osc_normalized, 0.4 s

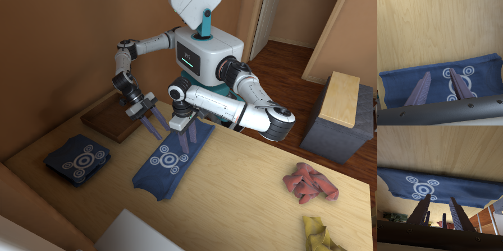R 393 204 88, -30 57 -77, -88 -47 0, 50. L 333 319 87, -7 12 -99, 88 47 0, 51. Base. Camera 593 734 690, -37 -60 -71, -85 53 0

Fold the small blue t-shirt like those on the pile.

[0.000, 0.008, -0.243, 0.000, 0.000, 0.000, 0.16, 0.006, 0.001, -0.245, 0.000, 0.000, 0.000, 0.16, 0.000, 0.000, 0.000]
